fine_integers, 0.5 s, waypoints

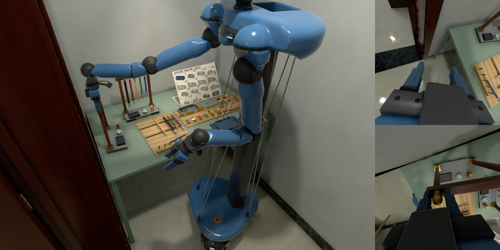R 747 -212 1149, 2 0 -100, 13 -99 0, 33. L 421 222 1063, 62 -23 -75, -23 -97 11, 62. Base. Camera 490 962 1851, -17 -77 -61, -97 23 -1
74722,-21156,114858,-31313,-2118,-262,3343,42077,22158,106326,27623,-2611,10199,6174,0,0,0

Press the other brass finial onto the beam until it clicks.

74666,-21129,115555,-31314,-2118,-267,3343,42048,22155,106346,27622,-2611,10205,6127,5,7,-1
